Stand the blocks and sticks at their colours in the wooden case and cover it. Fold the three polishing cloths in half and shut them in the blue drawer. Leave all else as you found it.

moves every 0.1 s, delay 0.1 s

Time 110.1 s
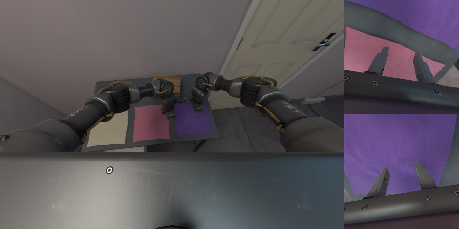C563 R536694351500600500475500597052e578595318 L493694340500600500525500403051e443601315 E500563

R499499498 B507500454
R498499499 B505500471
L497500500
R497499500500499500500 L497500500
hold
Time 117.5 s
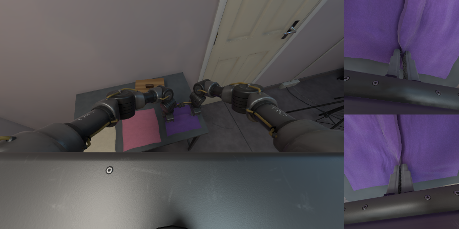C563 R536706351500600500474500597002e570601316 L492706340500600500525500403008e448606312 E500563

R501486500 L500486500
R500481500 L500481499
R500477499 L500477499
R500473500 L500473500
R500471500 L501471500
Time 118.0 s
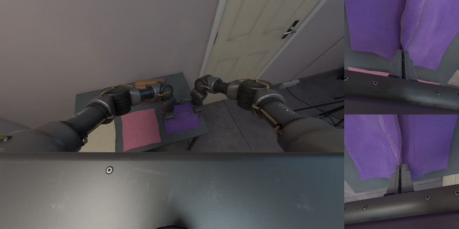C563 R536697351500600500474500597002e575597317 L492697340500600500525500403003e443603314 E500563

R500471500 L500471500
R500473500 L500473500e494483511
R500475500 L500475500e496479513
R500476500 L500477500e497478512
R500479499 L500479500e498479511
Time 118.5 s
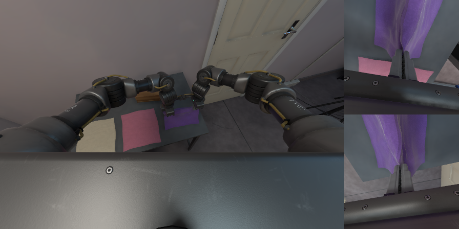C563 R536683351500600500474500597002e581591320 L492683340500600501525501403003e439596319 E500563

R499481500e504484506 L500481500e499480510
R499485499e503483507 L500484499e499483508
R500486500e503484506 L500486499e499485507
R500488500e503488504 L500488500e499487505
R500490500e502489504 L500490500e500489504
